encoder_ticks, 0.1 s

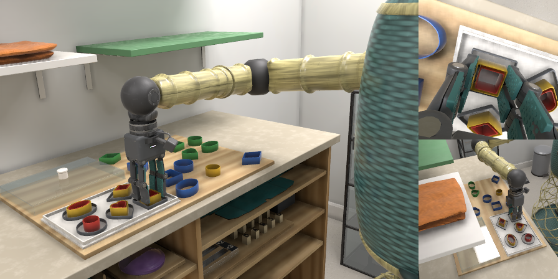R joints 82 18 95 105 -97 -95 99, 644 123 48, 0 0 -100, 22 97 0, 38. Torso joints 563. Camera 47 834 469, 49 -82 -31, -86 -50 -4
2981,2257,3133,3238,948,971,3170,38,563

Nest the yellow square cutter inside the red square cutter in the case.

2981,2258,3133,3238,948,972,3169,53,563
